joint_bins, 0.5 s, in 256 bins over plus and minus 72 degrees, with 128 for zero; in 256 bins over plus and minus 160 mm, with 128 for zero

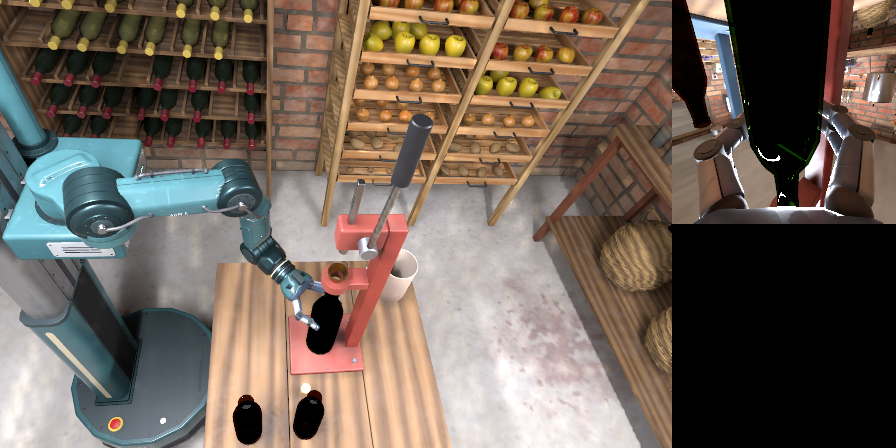R joints 49 -66 90 87 -117 77 88, 577 -177 175, 69 -69 -21, 71 70 0, 62, tips 0 -39 122, 10 38 123, -10 37 123. Torso joints 926. Camera 434 -616 1091, 17 60 -78, 99 -10 13

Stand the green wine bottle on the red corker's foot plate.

128 128 128 128 128 128 128 163 128 95 137 128 156 134 128 156 134 128
